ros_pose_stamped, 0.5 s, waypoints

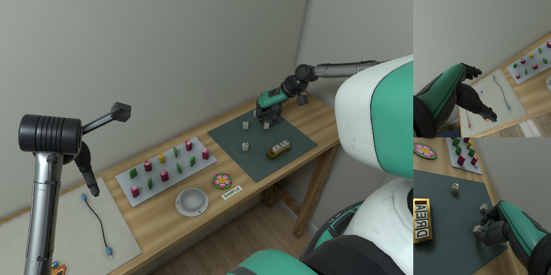R 560 -308 30, -1 0 -100, 68 74 -1, 4, tips 15 32 124, 16 58 125, 6 44 73, -10 40 65, -22 39 58. L 482 290 289, 0 0 -100, -100 0 0, 96, tips 15 12 123, 21 -106 124, 4 -106 125, -12 -107 122, -28 -104 102. Base. Camera 20 293 763, 59 -38 -71, -57 -82 -4
right_pose: {position: {x: 0.5602, y: -0.3076, z: 0.0299}, orientation: {x: -0.362, y: -0.932, z: 0.002, w: 0.003}}
right_gripper: {position: 0.0044}
right_thumb: {thumb_x: 0.0147, thumb_y: 0.0315, thumb_z: 0.1245}
right_index: {index_x: 0.0158, index_y: 0.0582, index_z: 0.1255}
right_middle: {middle_x: 0.0065, middle_y: 0.0435, middle_z: 0.0729}
right_ring: {ring_x: -0.0098, ring_y: 0.0405, ring_z: 0.0649}
right_little: {little_x: -0.0216, little_y: 0.0394, little_z: 0.0582}
left_pose: {position: {x: 0.4820, y: 0.2902, z: 0.2886}, orientation: {x: 0.707, y: -0.707, z: 0.000, w: 0.000}}
left_gripper: {position: 0.0960}
left_thumb: {thumb_x: 0.0151, thumb_y: 0.0120, thumb_z: 0.1231}
left_index: {index_x: 0.0211, index_y: -0.1057, index_z: 0.1242}
left_middle: {middle_x: 0.0040, middle_y: -0.1062, middle_z: 0.1253}
left_ring: {ring_x: -0.0125, ring_y: -0.1069, ring_z: 0.1215}
left_little: {little_x: -0.0281, little_y: -0.1044, little_z: 0.1022}
base: {forward: 0.0000, left: 0.0000, turn_left: 0.000}

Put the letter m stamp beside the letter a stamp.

right_pose: {position: {x: 0.5602, y: -0.3076, z: 0.0599}, orientation: {x: -0.362, y: -0.932, z: 0.001, w: -0.002}}
right_gripper: {position: 0.0000}
right_thumb: {thumb_x: 0.0157, thumb_y: 0.0458, thumb_z: 0.1203}
right_index: {index_x: 0.0178, index_y: 0.0449, index_z: 0.1213}
right_middle: {middle_x: 0.0066, middle_y: 0.0437, middle_z: 0.0670}
right_ring: {ring_x: -0.0098, ring_y: 0.0404, ring_z: 0.0591}
right_little: {little_x: -0.0209, little_y: 0.0396, little_z: 0.0539}
left_pose: {position: {x: 0.4820, y: 0.2902, z: 0.2885}, orientation: {x: 0.707, y: -0.707, z: 0.000, w: 0.000}}
base: {forward: 0.0000, left: 0.0003, turn_left: 0.000}
